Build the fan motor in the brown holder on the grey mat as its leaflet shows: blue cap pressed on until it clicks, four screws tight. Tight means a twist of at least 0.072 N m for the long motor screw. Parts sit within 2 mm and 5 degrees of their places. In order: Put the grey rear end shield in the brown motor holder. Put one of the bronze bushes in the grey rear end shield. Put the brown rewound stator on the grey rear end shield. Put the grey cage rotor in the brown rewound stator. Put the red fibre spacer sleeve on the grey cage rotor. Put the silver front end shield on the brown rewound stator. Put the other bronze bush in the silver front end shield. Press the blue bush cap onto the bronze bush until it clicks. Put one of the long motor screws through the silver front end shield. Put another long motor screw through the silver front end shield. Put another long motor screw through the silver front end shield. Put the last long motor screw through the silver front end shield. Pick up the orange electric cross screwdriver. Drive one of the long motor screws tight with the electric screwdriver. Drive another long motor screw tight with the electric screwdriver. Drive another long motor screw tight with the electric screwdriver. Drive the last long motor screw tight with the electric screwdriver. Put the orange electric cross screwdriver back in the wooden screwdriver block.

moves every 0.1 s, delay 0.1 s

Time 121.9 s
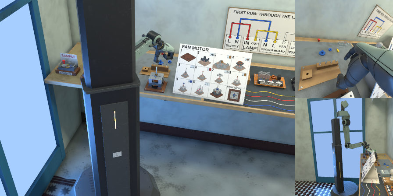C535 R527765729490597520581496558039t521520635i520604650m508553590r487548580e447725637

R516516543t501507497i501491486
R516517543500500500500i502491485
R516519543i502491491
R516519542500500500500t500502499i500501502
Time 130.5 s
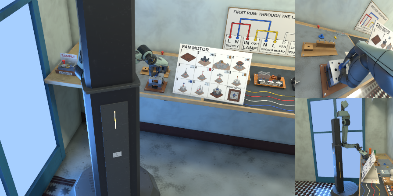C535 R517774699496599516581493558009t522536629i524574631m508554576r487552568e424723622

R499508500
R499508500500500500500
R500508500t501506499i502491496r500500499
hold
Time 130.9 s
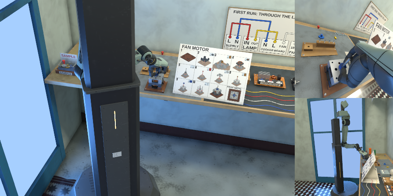C535 R516774699497599517581492558009t522536628i524574631m508554576r487552568e424723622

Rt500507498
hold
R501501501500500500500
hold
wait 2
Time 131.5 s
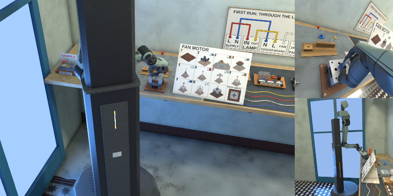C535 R517774699497598517581493558009t523536628i524574631m508554576r487552567e424723622

R500500500
hold
hold
hold
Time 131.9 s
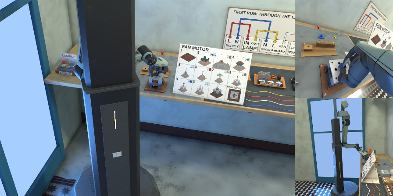C535 R517774699497599517581493558008t523536628i524574631m508554576r487552567e424723622

Ri501492496
Rt500503499i500496498
Rt500499500i501500500
Ri500501500
Rt500499500
Rt500498500i499502500
Rt500498500i500502500
Rt500495501i500506500m500500501r500499501
Rt500492502i499509499m500499506r500498506
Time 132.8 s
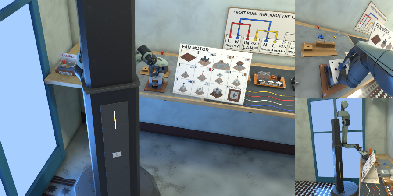C535 R517774699497599517581493558012t523534628i524576631m508554576r487552567e424723622

Rt500494501m500498509
Rt500498499m500498509r500499507
Rm499500507r500499506
Rr500499506
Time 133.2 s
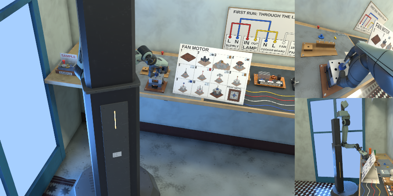C535 R517774699497599517581493558022t522527629i523585630m508552586r487549575e424723622

hold
Rm500500501
R500498500
R499496500499500500500
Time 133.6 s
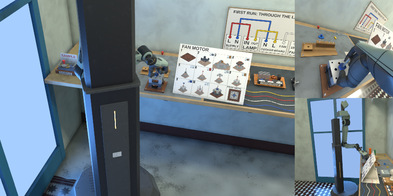C535 R517774699497599517581493558022t522528628i523585630m508552589r487549579e424723622

R499488500
R500476500
R500470500
R500470500
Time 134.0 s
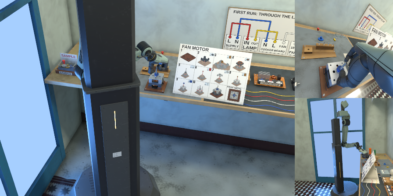C535 R517767699497599516581493558022t522528628i523585630m508552589r487549579e424723622

R500476500
R500482500
R500489501
hold
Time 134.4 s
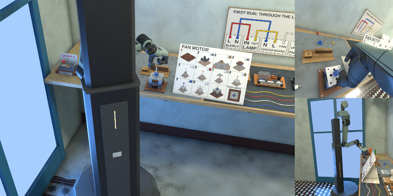C535 R516757699497599516581493558022t522528628i523585630m508552589r487549579e426723623

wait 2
Rt500499502i499502503
Rt500492511i497511513
Rt500478519i497525518
Rt498466516i498533513
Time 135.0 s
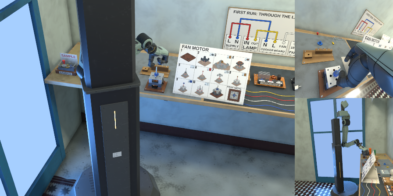C535 R516756699497599516581493558026t522525632i521589636m508552589r487549579e426723623

Rt498469507i500525504
Rt498482500
Rt499493499i501504499
hold
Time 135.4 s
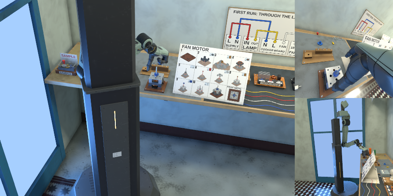C535 R516756699497599516581493558079t521489648i519623649m508552589r487549579e426724623

hold
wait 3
R502494504500499500500t500508501i500491501
R504488510500497500500t500511501i500488501
R508489521499493499500t499513501i499487501
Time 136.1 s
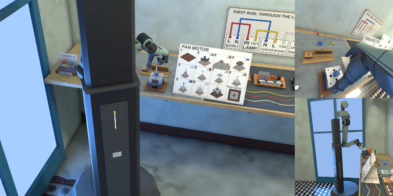C535 R517755699497599516581493559079t520489648i520622649m508552589r487549579e427724624

R513494531497490498500t499511500i499489500
R516501540497487497500t500511500i500489500
R518506545497485497500t500511500i500489500
R518512546497485497500t500511500i500490500
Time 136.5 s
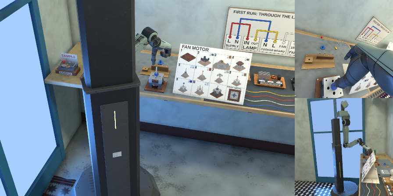C535 R522753712498599512571493570055t519505649i519605650m508552589r487549579e440725632

R517517545498485497500t500511500i500490500
R516522542498486497500t500510500i500490500
R515526539498487497500t500510500i500489500
R512531533499489497500t500509500i501489500
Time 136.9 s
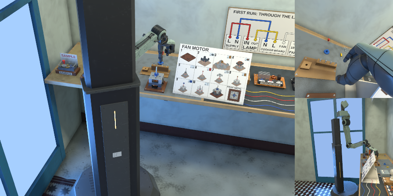C535 R530760732499600506553495585035t519518649i519592650m508552589r487549579e455724645

R509534526500492498500t500510500i501489500
R505533515500495498500t500510500i501490500
R503528505t500510500i500496500
R500521500t500504500i500497500
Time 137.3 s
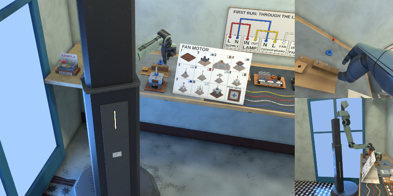C535 R534774743501600504541496591016t519530649i521579650m508552589r487549579e463722653

R500514499i500501500
R500507499t500502499i500496499r500500499
Rt500501500i500499500r500500501
R500500500t500502500i500499500r500500501
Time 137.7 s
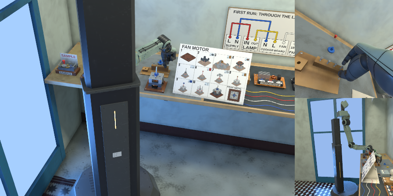C535 R534781743502600505541495591010t519535649i521577650m508552589r487549579e463722652

Rt501506499i501495499m500500498r500500498
Rt500501500i500500501m500500501r500500499
Rm500500501r500500501
R500501500500499500500t500502500i500499500m500501500r499500500
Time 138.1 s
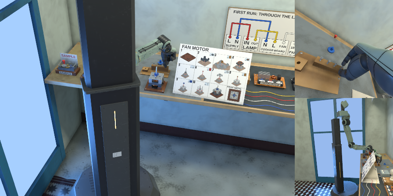C535 R534781743502600505541495591004t520539648i521573649m508552588r487549578e463722652

Rt499500500i500498499m500501500r500500501
R500500500t500503500i501495500
Rt500504500i500497500m500500501
Ri500496500
